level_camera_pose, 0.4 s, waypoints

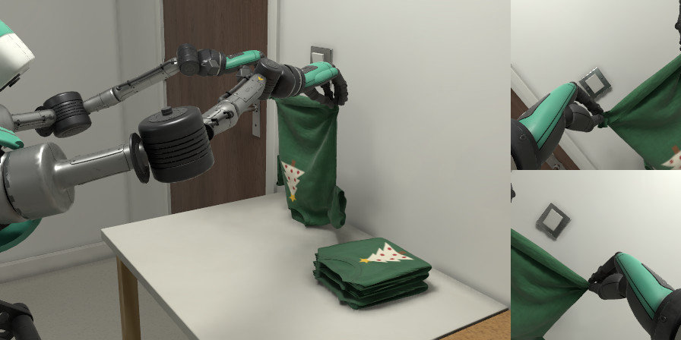R 168 246 1282, 54 72 44, 53 -69 49, 0, tips 15 41 125, 22 52 126, 4 49 125, -13 47 122, -28 49 109. L 42 249 1487, 65 73 22, -69 68 -25, 0, tips 15 -37 125, 21 -51 126, 7 -53 127, -12 -47 122, -28 -49 109. Base. Camera 593, 0 30 95, 100 -1 0
R542562570554572544553431549000t500500500i500500500m500500500r500500500l500500500 L510562622565573522431568475000t500500500i500500500m500500500r500500500l500500500 B500500500

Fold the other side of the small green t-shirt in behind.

R537565567551575542556434551000t505536481i497478490m501492495 L505566618561576521428565474000t505463481i497522490m499512493r500499500
